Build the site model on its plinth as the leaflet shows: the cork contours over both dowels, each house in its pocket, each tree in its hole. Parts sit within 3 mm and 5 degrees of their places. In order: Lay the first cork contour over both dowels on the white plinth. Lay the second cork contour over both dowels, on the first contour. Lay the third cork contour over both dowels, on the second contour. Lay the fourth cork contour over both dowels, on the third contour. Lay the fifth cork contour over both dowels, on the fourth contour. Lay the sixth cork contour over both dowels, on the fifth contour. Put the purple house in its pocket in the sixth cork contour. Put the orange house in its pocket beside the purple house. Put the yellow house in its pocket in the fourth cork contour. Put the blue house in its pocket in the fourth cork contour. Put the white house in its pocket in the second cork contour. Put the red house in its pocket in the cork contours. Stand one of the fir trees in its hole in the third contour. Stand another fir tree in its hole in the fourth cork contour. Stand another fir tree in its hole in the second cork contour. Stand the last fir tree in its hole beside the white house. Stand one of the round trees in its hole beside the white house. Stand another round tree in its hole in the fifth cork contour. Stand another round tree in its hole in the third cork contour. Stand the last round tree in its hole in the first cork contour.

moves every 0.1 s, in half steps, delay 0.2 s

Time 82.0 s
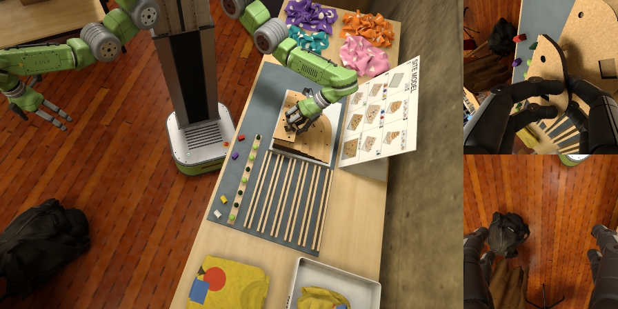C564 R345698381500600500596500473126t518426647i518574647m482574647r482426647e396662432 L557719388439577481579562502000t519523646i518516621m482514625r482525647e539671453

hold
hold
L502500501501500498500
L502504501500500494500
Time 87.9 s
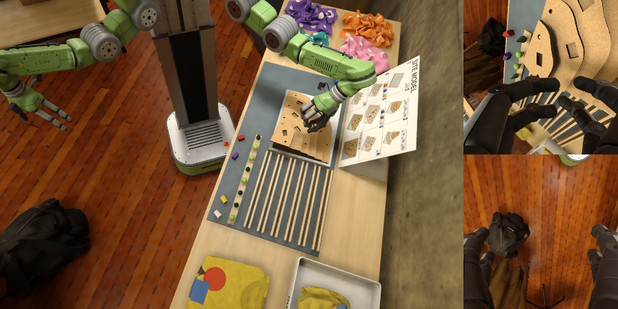C564 R345698381500600500596500473126t518426647i518574647m482574647r482426647e396662432 L569711386448583481584554503017t518546634i518513627m482513626r482533647e545666449

L460508494515462488500
L447512494520452486500
L439512491524444485500
L436514488524442485500
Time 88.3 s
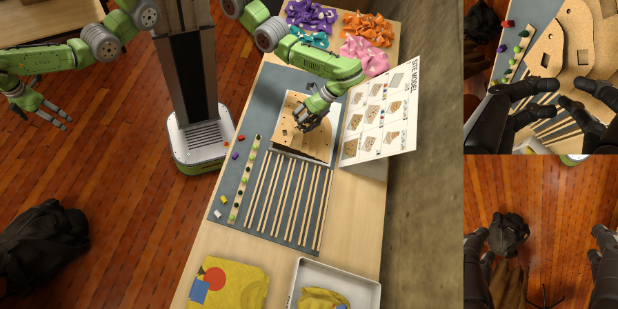C564 R345698381500600500596500473126t518426647i518574647m482574647r482426647e396662432 L562713385460589478584546530017t518546634i518513627m482513626r482533647e535671454

L439514487525442483500
L439516487525442483500
L441516488524442485500
L440516489524442485500
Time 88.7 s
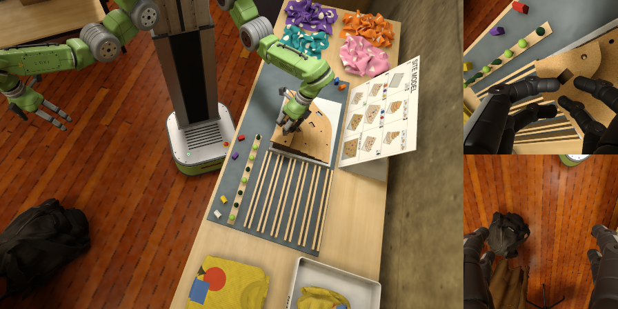C564 R345698381500600500596500473126t518426647i518574647m482574647r482426647e396662432 L550716382480596482567527569017t518546634i518513627m482513626r482533647e524673458

L440516489524444485500
L447518488522450486500
L457524489519458490500
L472532494513472494500
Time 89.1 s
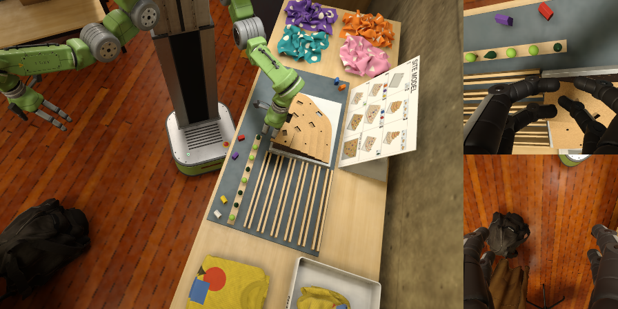C564 R345698381500600500596500473126t518426647i518574647m482574647r482426647e396662432 L538720380496600494537507593017t518546634i518513627m482513626r482533647e518672456

L486538497506484496500
L496536499501492498500
L499534502500498500500
L501524503
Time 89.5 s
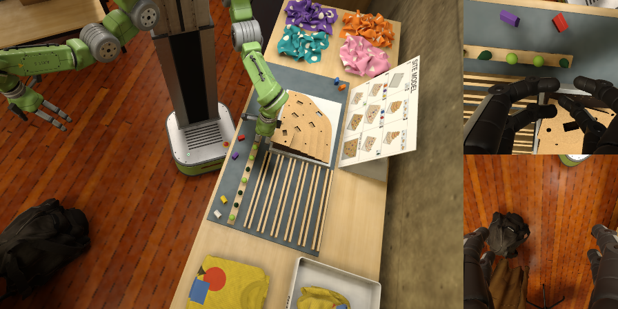C564 R345698381500600500596500473126t518426647i518574647m482574647r482426647e396662432 L534728378500600500523500597017t518546634i518513627m482513626r482533647e516673453

L501514503
L502506501
hold
hold
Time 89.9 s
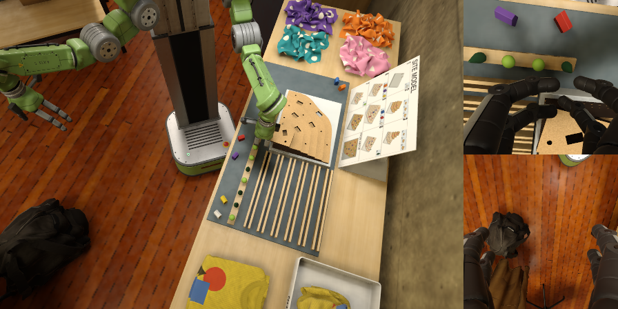C564 R345698381500600500596500473126t518426647i518574647m482574647r482426647e396662432 L534731378500600500523500597017t518546634i518513627m482513626r482533647e516674453

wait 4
L503500503
hold
hold
hold
L504498501
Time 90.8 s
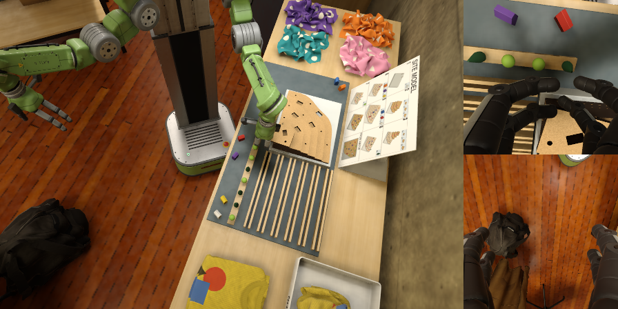C564 R345698381500600500596500473126t518426647i518574647m482574647r482426647e396662432 L534732378500600500523500597017t518546634i518513627m482513626r482533647e516674453

L508498501
L511498498500498500500
L512498496
L512498496
L511496498
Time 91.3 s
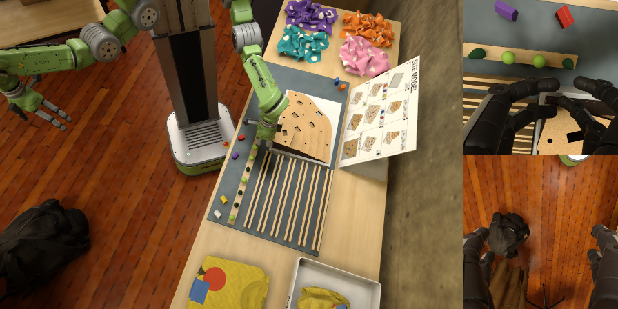C564 R345698381500600500596500473126t518426647i518574647m482574647r482426647e396662432 L536731377500600500522500598017t518546634i518513627m482513626r482533647e517674452

L510496497
L510496497
L507498498
L505498498
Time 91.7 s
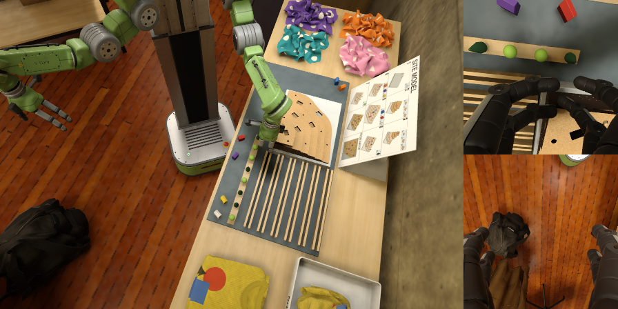C564 R345698381500600500596500473126t518426647i518574647m482574647r482426647e396662432 L538731376500600500522500598017t518546634i518513627m482513626r482533647e518673451

hold
hold
hold
L496494505t500511513i500457520m500456520r500498500
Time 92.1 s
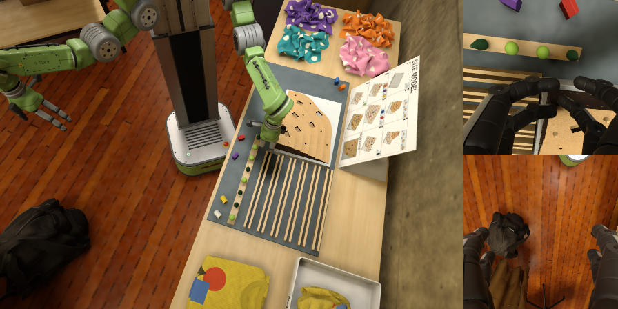C564 R345698381500600500596500473126t518426647i518574647m482574647r482426647e396662432 L539731376500600500522500598017t518546634i518513627m482513626r482533647e518673450

L494488506t500505513
L492478506
L490470505t500500502m500485503
L484474503501504503500t500503501
L475486500502510505500t500501499
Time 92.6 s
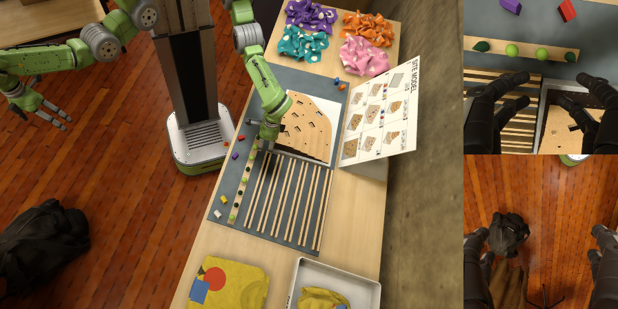C564 R345698381500600500596500473126t518426647i518574647m482574647r482426647e396662432 L537728376500600500522500598063t518551647i518473646m482472646r482531647e517672451

L451498495504520508500t500494499
L424508492504530512500t500488500
L400528490505540515500t500485500
L392544487507544517500t500487500
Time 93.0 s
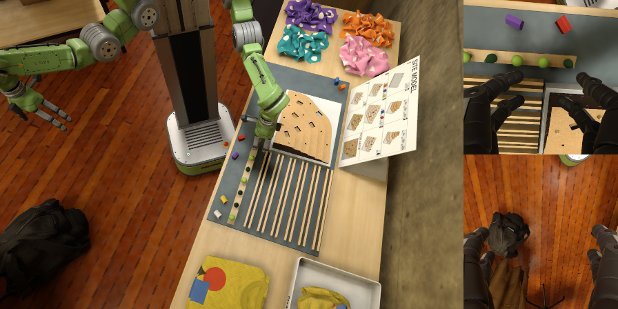C564 R345698381500600500596500473126t518426647i518574647m482574647r482426647e396662432 L529725375496600502532499595064t518550646i518470647m482470646r482531647e516670449

L406552490507538515500t500488500
L431550492504526512500t500498500i500504499m500505499r500495499
L461538497502514507500t500499500i500499500m500499500r500500499
L485524501t500498500i500499500m500499500
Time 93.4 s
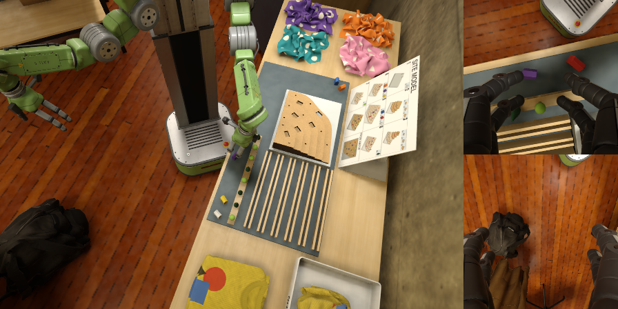C564 R345698381500600500596500473126t518426647i518574647m482574647r482426647e396662432 L509734373488599509557499582047t518533647i518470647m482470646r482531647e512672444

L497510503499502502500
Lt500497500
hold
hold
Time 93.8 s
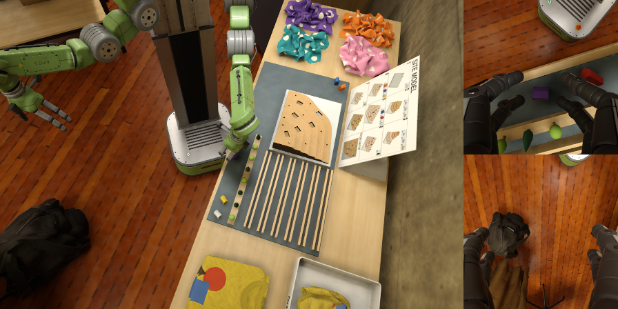C564 R345698381500600500596500473126t518426647i518574647m482574647r482426647e396662432 L505739373486598511561500580045t518531647i518470646m482470646r482531646e511673443

L504508501t500497499i500503500m500502500r500498500
L504516501498500499500t500491499i500508500m500508500r500492500
L504520501t500489500i500510500m500511500r500489500
L501516503t500498500i500503500m500503500r500497500
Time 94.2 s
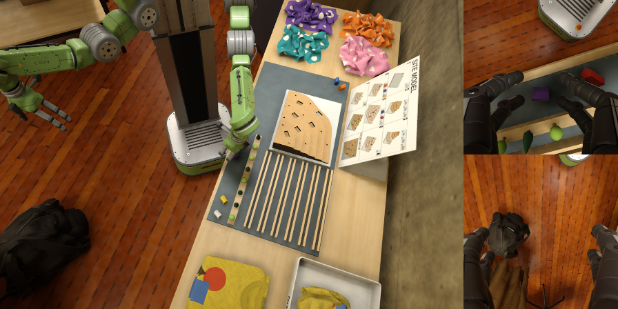C564 R345698381500600500596500473126t518426647i518574647m482574647r482426647e396662432 L505741373486598510560500580038t518527646i518473646m482472646r482528646e511674443

L501512503t500495499i500509498m500508498r500492498
L501506503t500498500i500503500m500503500r500497500
Lt500498500i500503500m500503500
Lt500497499i500505499m500506499r500494499
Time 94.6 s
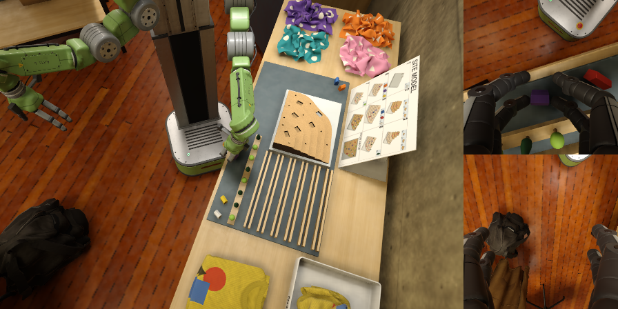C564 R345698381500600500596500473126t518426647i518574647m482574647r482426647e396662432 L505744373486599510560500580022t518520646i518482646m482480646r482520645e511675443

Lt500496498i500507497m500508497r500493497
Lt500494498i500508497m500509497r500491497
L501494503
L501486503
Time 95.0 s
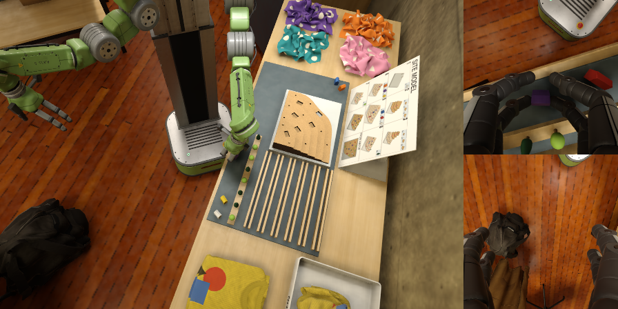C564 R345698381500600500596500473126t518426647i518574647m482574647r482426647e396662432 L505744373486599510560500580012t518516644i518487644m482482646r482519645e511675443

L509472505500496500500t500505502i500492503m500499501r500500501
L520462509498490499500t500506503
L543452515496478499500r500499501
L566446523496466499500m500500501
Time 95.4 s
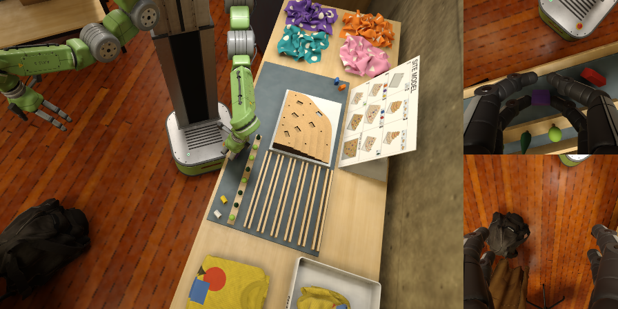C564 R345698381500600500596500473126t518426647i518574647m482574647r482426647e396662432 L507739373486599509558501582018t518518646i518484645m482480646r482521646e512673445

L592442533495452496500e521492541
L608442538494444494500m500501500r500498500e523496544
L613442540494440494500m500502500e520490541
L613446540496440492500m500502499r500498500
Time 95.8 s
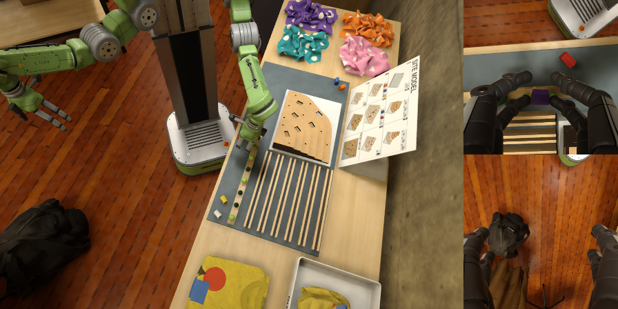C564 R345698381500600500596500473126t518426647i518574647m482574647r482426647e396662432 L524727379487599500530504595022t518520647i518481646m482479648r482520647e516672454

L616454539497440490500m500503499
L616468539497438490500
L610490537497440490500
L601514533497446490500
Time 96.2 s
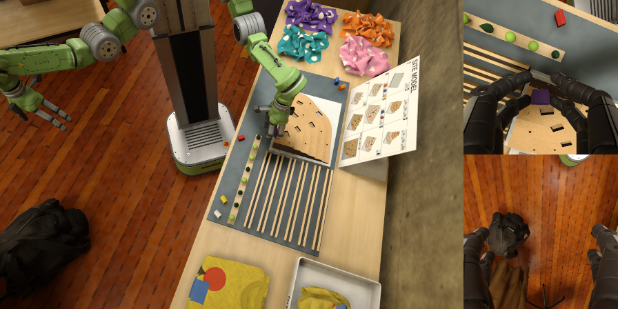C564 R345698381500600500596500473126t518426647i518574647m482574647r482426647e396662432 L548718386494600493487507599022t518520647i518481646m482480647r482520647e520669459

L581532529499458491500r500497499
L558536521500470494500m500503499
L530530511499484496500
L511518504r500497499
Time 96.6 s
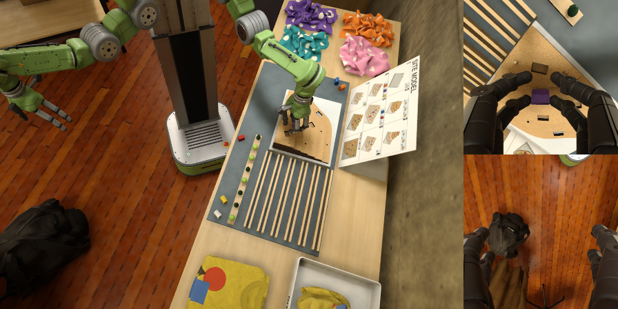C564 R345698381500600500596500473126t518426647i518574647m482574647r482426647e396662432 L565723391501600491457509590022t518520647i518481646m482480647r482520647e523671461

L501508503
Lm500503499r500497499
L499500502500500500500r500497499
Lr500497498
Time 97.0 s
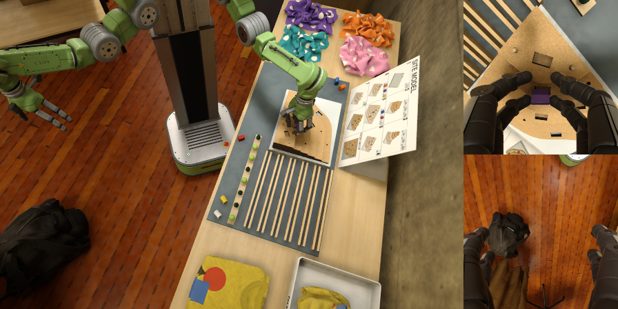C564 R345698381500600500596500473126t518426647i518574647m482574647r482426647e396662432 L567725392502599490455510589022t518520647i518481646m482480647r482519647e523672461

hold
L501502504m500504498
L501504504501500503500
L501506504
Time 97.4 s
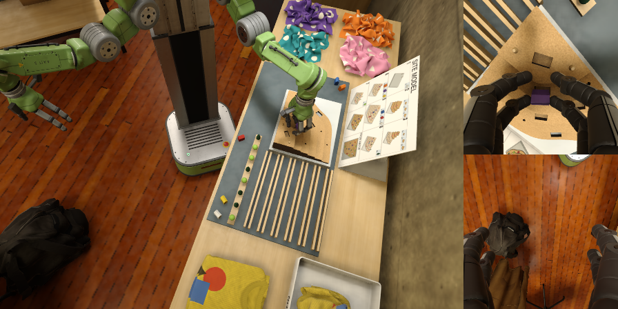C564 R345698381500600500596500473126t518426647i518574647m482574647r482426647e396662432 L567725392502600490455510589022t518520647i518481646m482480647r482520646e523672461

L499504502
L497502503m500503499
L494500504r500496499
L494500504
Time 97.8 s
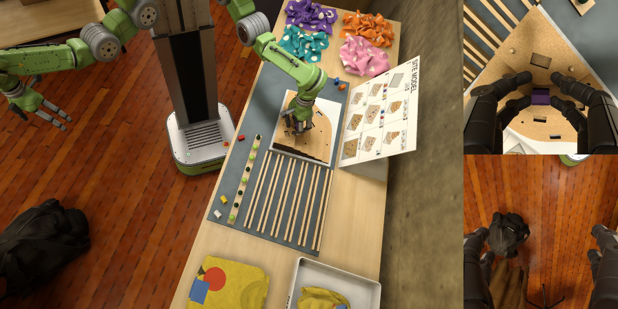C564 R345698381500600500596500473126t518426647i518574647m482574647r482426647e396662432 L566726392501600491455508589022t518520647i518481646m482481646r482520646e523672461

L495500502m500503500
L499502502500500506500
L504504501502500513500
L508504503500498517500r500496500
